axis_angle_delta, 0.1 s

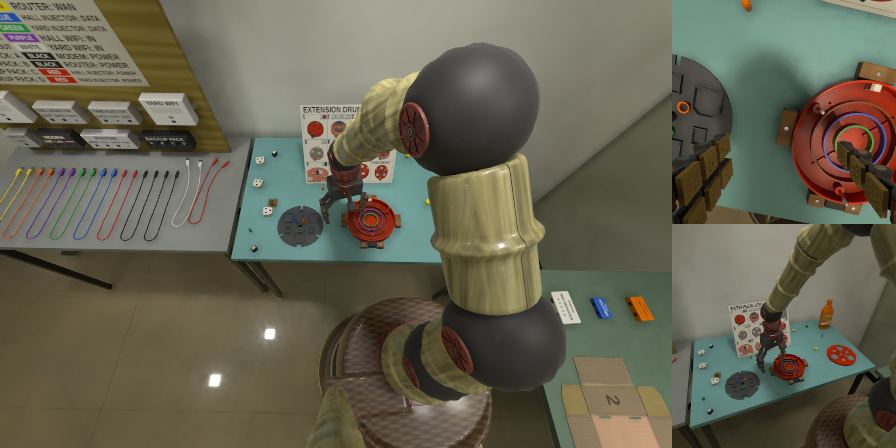R 474 126 79, 0 -1 -100, 18 -98 1, 104. Base. Camera 39 188 856, 45 -4 -89, -8 -100 0

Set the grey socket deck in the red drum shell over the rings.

position: 0.1 3.5 0.0; rotation: 0.15 0.00 0.99 3.1; gripper: 6.9
base: 0.0 0.0 0.0
